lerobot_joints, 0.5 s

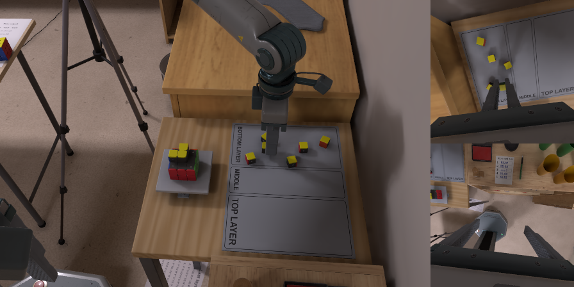R joints 100 36 -78 131 -72 98 -83, 422 -131 1196, 0 0 -100, 0 -100 0, 128. L joints 75 51 -93 86 -99 75 -141, 638 385 896, 0 0 -100, 4 -100 0, 17. Torso joints 814. Base. Camera 648 -197 1603, -14 62 -77, 98 17 -5
{"right_j1.pos": 100.3, "right_j2.pos": 36.0, "right_j3.pos": -78.2, "right_j4.pos": 131.2, "right_j5.pos": -71.9, "right_j6.pos": 97.7, "right_j7.pos": -82.6, "right_grip.pos": 100, "left_j1.pos": 74.9, "left_j2.pos": 51.1, "left_j3.pos": -93.0, "left_j4.pos": 86.3, "left_j5.pos": -98.9, "left_j6.pos": 74.5, "left_j7.pos": -141.0, "left_grip.pos": 13, "t1.pos": 814.2, "forward.pos": 0.0, "left.pos": 0.0, "turn_left.pos": 0.0}

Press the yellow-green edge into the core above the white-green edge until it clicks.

{"right_j1.pos": 100.3, "right_j2.pos": 36.0, "right_j3.pos": -78.2, "right_j4.pos": 131.2, "right_j5.pos": -71.9, "right_j6.pos": 97.7, "right_j7.pos": -82.6, "right_grip.pos": 100, "left_j1.pos": 79.4, "left_j2.pos": 57.3, "left_j3.pos": -93.6, "left_j4.pos": 111.9, "left_j5.pos": -100.2, "left_j6.pos": 80.5, "left_j7.pos": -120.8, "left_grip.pos": 0, "t1.pos": 814.7, "forward.pos": 0.1, "left.pos": 0.0, "turn_left.pos": 0.0}
